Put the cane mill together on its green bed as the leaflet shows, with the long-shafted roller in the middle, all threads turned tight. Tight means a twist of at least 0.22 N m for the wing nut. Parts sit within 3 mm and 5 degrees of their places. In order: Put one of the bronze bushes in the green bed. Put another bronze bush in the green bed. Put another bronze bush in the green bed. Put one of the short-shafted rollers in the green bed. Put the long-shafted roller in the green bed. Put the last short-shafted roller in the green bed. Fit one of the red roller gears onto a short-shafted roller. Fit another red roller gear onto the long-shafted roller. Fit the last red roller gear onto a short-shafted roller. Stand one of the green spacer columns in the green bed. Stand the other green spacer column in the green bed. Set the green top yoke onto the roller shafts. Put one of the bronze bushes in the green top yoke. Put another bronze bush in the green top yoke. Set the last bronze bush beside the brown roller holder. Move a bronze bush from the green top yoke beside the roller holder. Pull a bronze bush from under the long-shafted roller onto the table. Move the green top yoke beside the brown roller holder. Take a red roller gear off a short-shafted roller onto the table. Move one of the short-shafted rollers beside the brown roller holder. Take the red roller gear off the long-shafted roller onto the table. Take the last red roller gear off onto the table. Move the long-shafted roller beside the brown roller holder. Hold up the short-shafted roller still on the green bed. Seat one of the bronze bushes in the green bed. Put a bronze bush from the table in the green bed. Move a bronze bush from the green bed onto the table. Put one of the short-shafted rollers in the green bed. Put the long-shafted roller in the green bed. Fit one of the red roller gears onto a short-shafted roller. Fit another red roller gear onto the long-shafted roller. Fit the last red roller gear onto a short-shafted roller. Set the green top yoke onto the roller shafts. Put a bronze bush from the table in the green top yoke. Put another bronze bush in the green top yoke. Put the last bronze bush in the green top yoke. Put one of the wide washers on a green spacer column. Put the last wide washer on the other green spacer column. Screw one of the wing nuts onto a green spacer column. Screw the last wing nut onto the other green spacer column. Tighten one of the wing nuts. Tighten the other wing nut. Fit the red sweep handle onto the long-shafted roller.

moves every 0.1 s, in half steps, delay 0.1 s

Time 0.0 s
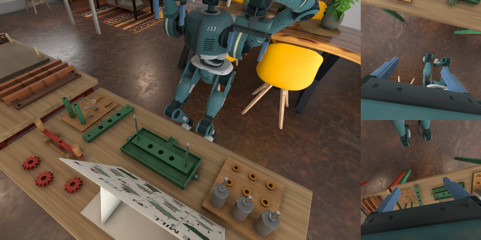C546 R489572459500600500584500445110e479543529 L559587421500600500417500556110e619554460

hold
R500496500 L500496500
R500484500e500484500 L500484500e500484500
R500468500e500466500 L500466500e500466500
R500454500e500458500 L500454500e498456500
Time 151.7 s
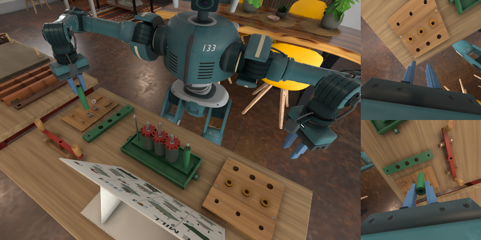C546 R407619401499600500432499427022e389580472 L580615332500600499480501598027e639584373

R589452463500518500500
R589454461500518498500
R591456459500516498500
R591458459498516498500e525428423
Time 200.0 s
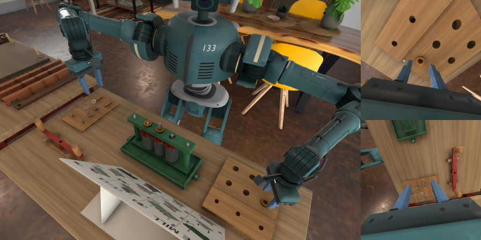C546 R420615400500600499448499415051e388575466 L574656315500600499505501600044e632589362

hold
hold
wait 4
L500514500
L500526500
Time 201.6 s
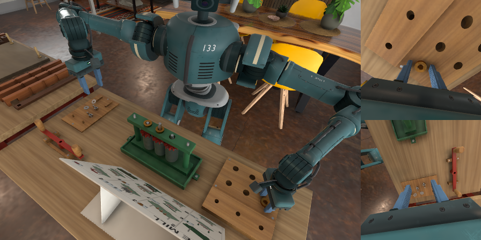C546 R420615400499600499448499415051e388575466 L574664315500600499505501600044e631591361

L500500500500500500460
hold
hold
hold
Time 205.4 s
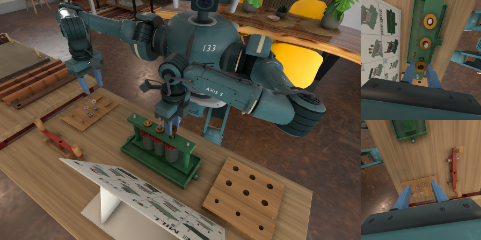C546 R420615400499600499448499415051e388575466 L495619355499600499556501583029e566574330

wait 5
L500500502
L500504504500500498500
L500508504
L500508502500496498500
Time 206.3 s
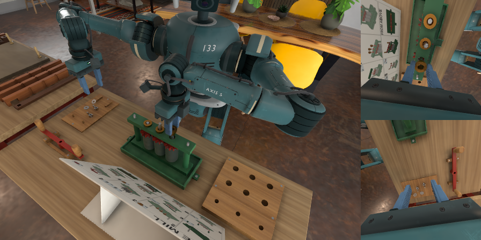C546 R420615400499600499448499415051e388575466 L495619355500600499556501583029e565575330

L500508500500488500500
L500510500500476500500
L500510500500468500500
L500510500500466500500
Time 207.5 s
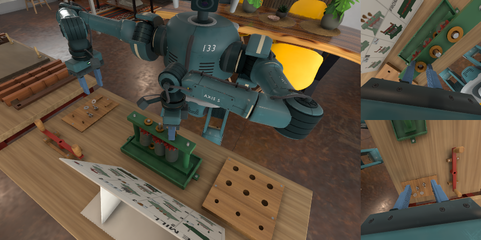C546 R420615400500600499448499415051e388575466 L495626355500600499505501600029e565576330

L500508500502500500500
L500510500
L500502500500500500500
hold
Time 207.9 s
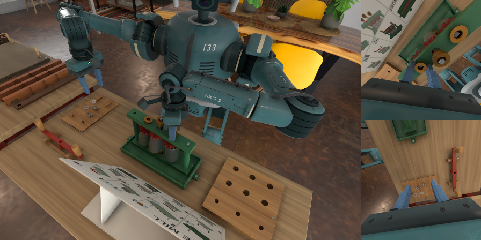C546 R420615400499600499448499415051e388574466 L495626355500600499505501600029e566576330

hold
hold
hold
hold
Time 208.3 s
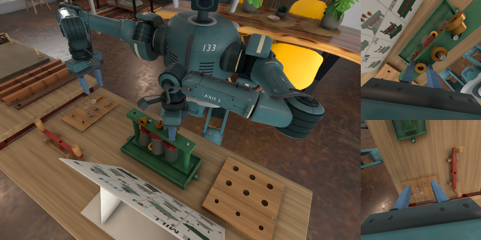C546 R420615400500600499448499415051e388574466 L495626355501600500505500600029e566576330

hold
L500502498502500502500
hold
L504502500
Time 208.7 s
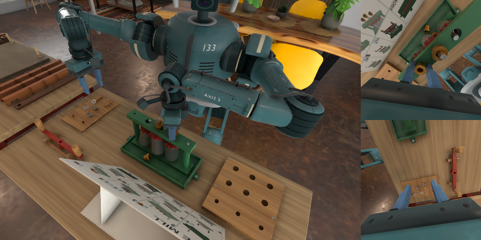C546 R420615400499600499448499415051e388574466 L495625355501600499505501600029e566575330

hold
hold
hold
L502492500
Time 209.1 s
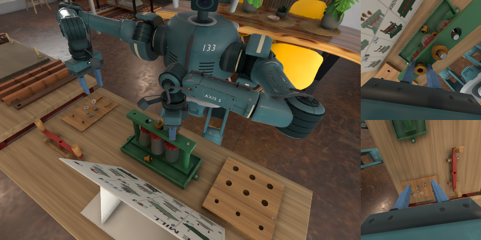C546 R420615400500600499448499415051e388574466 L495625355501600499505501600028e566576330

L502482500
L502476498
L500474498
L500480500
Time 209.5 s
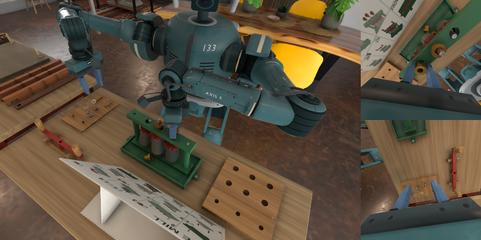C546 R420615400499600499448499415051e388574466 L495622355501600499505501600028e566574330

L498488500
L500494500
hold
hold
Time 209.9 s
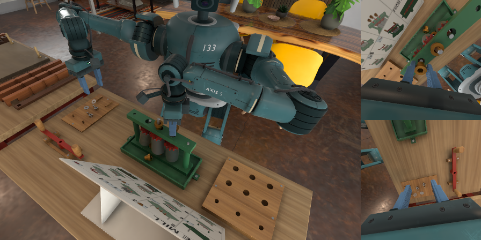C546 R420615400500600499448499415051e388574466 L495619355501600499505501600028e566573330

hold
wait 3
L498500500500500496500
L498500500500500490500
L496502500499500484500
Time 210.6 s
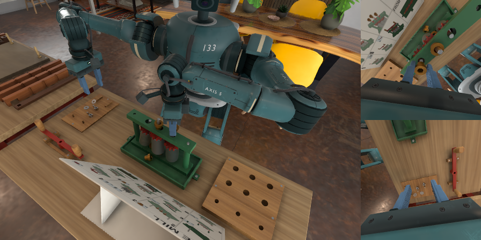C546 R420615400499600499448499415051e388574466 L495619355505600499505501600028e564572331

L496502500499500480500e462484507
L496504502499500478500e460470511
L496504502499500480500
L496504500499500486500e470484509
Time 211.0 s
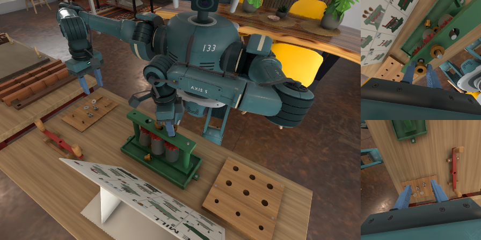C546 R420615400499600499448499415051e388575466 L494620355518598499505501600028e558569332

L498508500500500492500
L500510500
L500510500
L500510500
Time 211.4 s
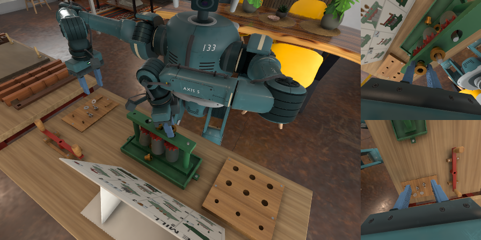C546 R420615400499600499448499415051e388574466 L494622355523597498505501600028e553567333

L500510500
L500510500
L500510500
L500510500
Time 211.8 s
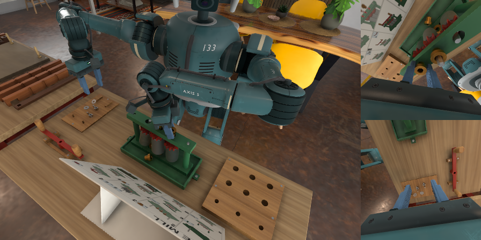C546 R420615400499600499448499415051e388574466 L494624355523597498505501600028e553569333

L500514500
L500500500
hold
hold
hold
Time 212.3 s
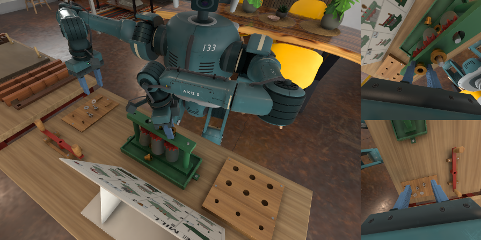C546 R420615400500600499448499415051e388574466 L494624355523597498505501600028e553569333

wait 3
L500502500
L502506500
L502508500
hold
hold
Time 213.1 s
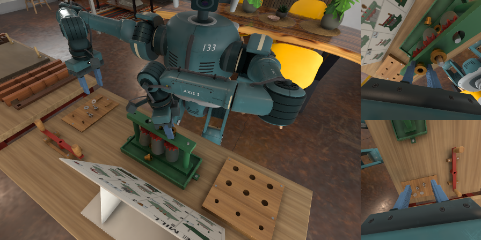C546 R420615400499600499448499415051e388574466 L494624355523597498505501600028e554569333

L502506500
hold
L500506500
hold
L502506502
hold
L504506502
L504506500
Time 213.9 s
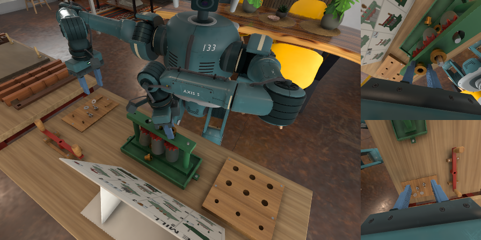C546 R420615400499600499448499415051e388574466 L494624355523597498505501600028e554569333

L502506498
hold
L500502500
L500504500
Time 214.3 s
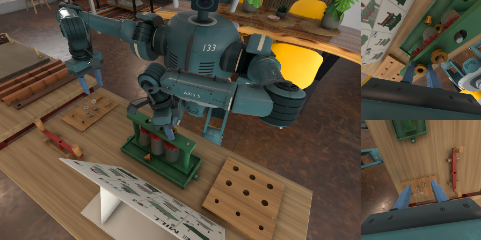C546 R420615400500600499448499415051e388574466 L495625355523597498505500600028e554569333

L502508500
L502510500
L502510500
hold
hold
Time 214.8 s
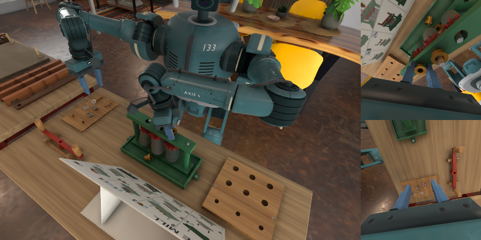C546 R420615400499600499448499415051e388574466 L495625355523597498505501600028e554569332

L504508500500500500500
hold
L504508500500500500500
L500500500
hold
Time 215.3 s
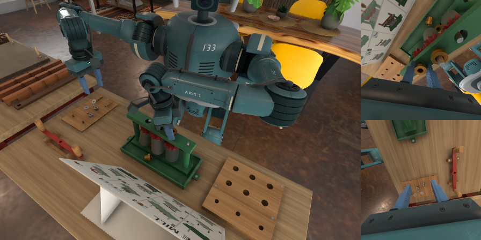C546 R420615400500600499448499415051e388574466 L495625355522598497505502600028e554569332

hold
R500500500
hold
L500498500500500502500
L498494500500500512500
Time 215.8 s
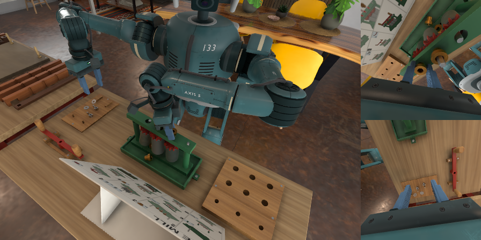C546 R420615400499600499447499415051e388574466 L495625355522597497505502600028e554569332

L496488500501500520500
L492486500503500526500
L492484500503500524500
L496488500503500518500
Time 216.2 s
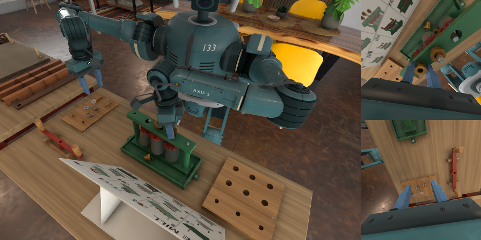C546 R420615400500600499448499415051e388574466 L494623355510600498505501600028e560570331

L498494500500500510500
L498498500500500504500
hold
hold
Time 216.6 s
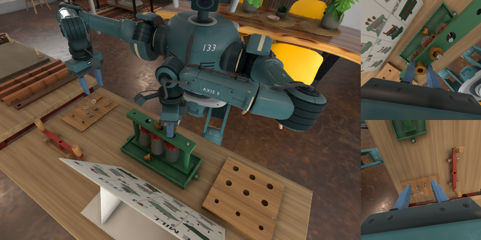C546 R420615400500600499448499415051e388574466 L493621355500600499505501600028e564570331

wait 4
L502500500500500498500
L504502500500500488500
L504504500499500478500
L504506500499500472500
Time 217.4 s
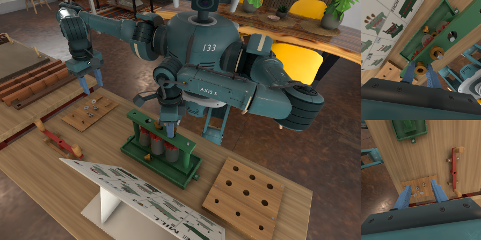C546 R420615400499600499448499415051e388574466 L494622355506600499505501600028e563570331

L506506500499500472500
L504508500499500482500
L502510500
L500510500
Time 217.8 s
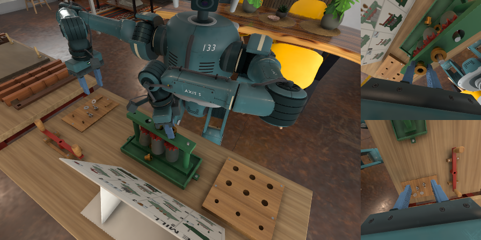C546 R420615400499600499448499415051e388574466 L495623355523597498505500600028e554569332

L500510500
L500510500
L500512500
L500512500
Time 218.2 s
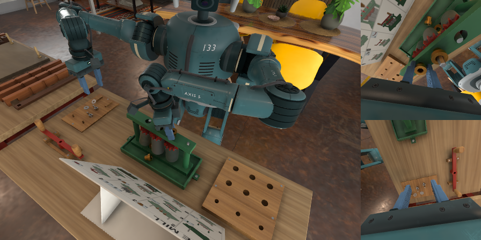C546 R420615400499600499448499415051e388574466 L495625355522597498505501600028e554570332

L500500500500500500500
hold
hold
hold
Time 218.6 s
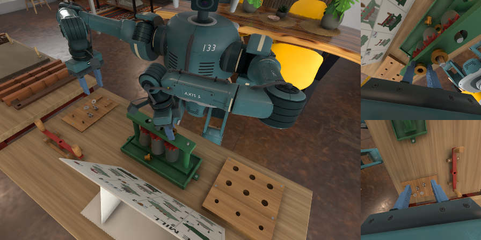C546 R420615400500600499448499415051e388574466 L495625355522597498505501600028e554570332

hold
hold
hold
L498502500
L500504500
L500506500
L500508500
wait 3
L500506498
L498506500
L498506502
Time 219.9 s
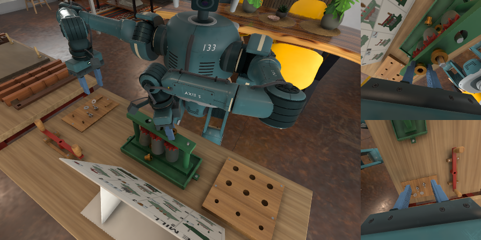C546 R420615400499600499448499415051e388574466 L495625355522597498505501600028e554570332

L500506502
L502506500
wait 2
L502506498
hold
L502508496
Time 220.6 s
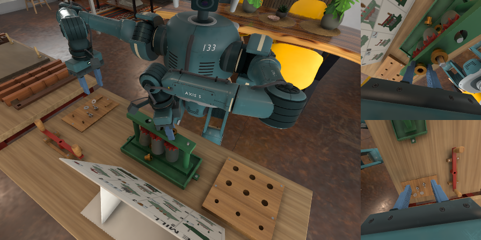C546 R420615400499600499448499415051e388574466 L495625355522598498505501600028e555570332

L500508496
L498508496
hold
L498506498
L496508498
L496508500
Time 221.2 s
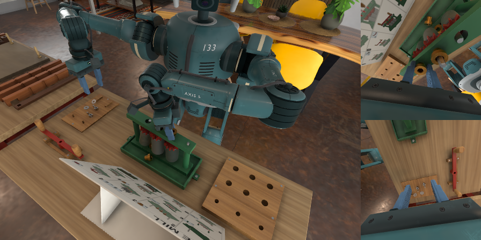C546 R420615400499600499448499415051e388574466 L495625355522597498505501600028e554571332

L496508502
L498506504
hold
L498508506
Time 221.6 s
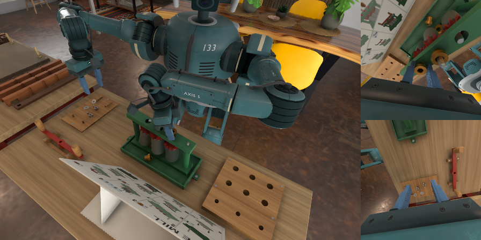C546 R420615400499600499448499415051e388574466 L495625355523597497504502600028e554570332

L498506506
L500506506
L502506506
L504506506
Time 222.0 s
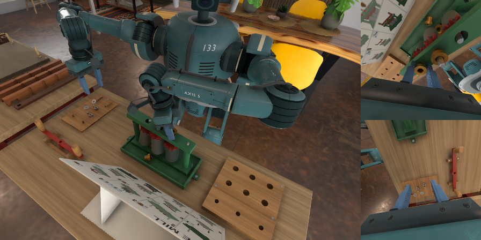C546 R420615400499600499448499415051e388574466 L495625355522597497504502600028e554570332

L504506504
L504504502
L506506500
L506506496
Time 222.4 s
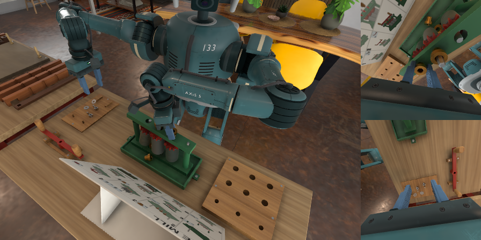C546 R420615400500600499447499415051e388574466 L495625355522598497505502600028e555571332

hold
hold
L502506498
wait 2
L502508500500502498500
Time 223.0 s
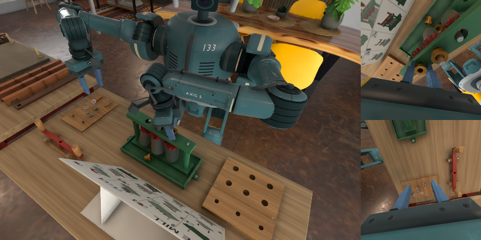C546 R420615400499600499448499415051e388574466 L495625355522598498505501600028e555571332

hold
L502506496
L500508494
L498508494502500500500
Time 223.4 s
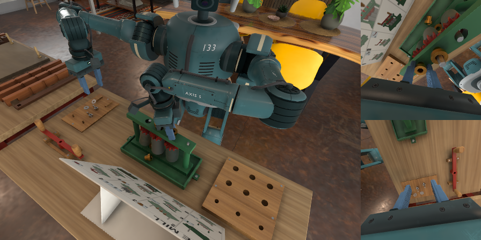C546 R420615400499600499448499415051e388574466 L495625355522597498506501600028e555571332

L498508492
L500506496
L502506500
hold
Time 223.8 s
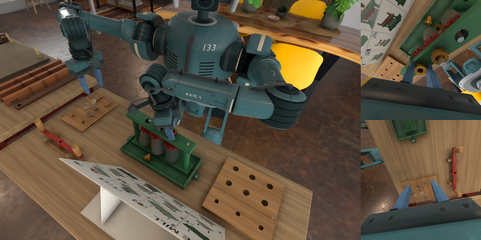C546 R420615400499600499448499415051e388574466 L495625354522598498506501600028e555571332

hold
L502506500500498500500
L500508498
L498508498
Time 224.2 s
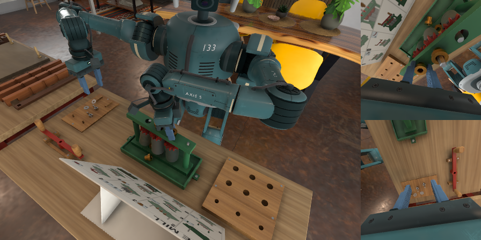C546 R420615400499600499448499415051e388574466 L495625355521598498505501600028e555571332

L496508498
L494508498
L492508500
L492510500
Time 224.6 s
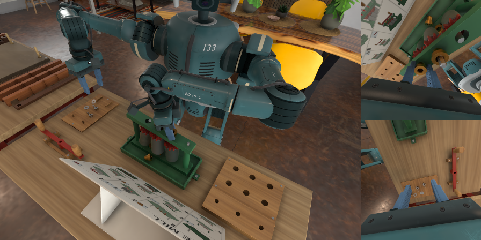C546 R420615400499600499448499415051e388574466 L495625355522597498504501600028e554571332

L492510502
L494508502
L496508502500500502500
L500506502502498502500
L502506502502498502500
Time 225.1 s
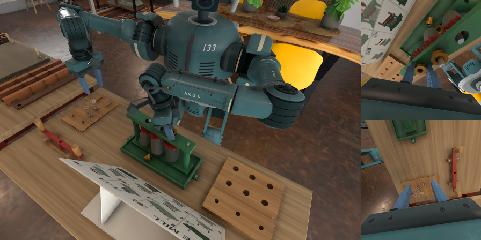C546 R420615400499600499448499415051e388574466 L495625355522597497504502600028e554571332

L506504500500498500500
hold
L506504500
L504506500
L502508500502498498500
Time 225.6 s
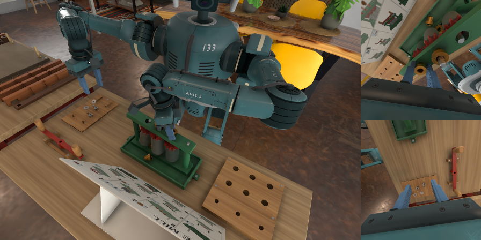C546 R420615400500600499447499415051e388574466 L495625355521598497503502600028e555571332

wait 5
L504506502
hold
L504506504
L506506504
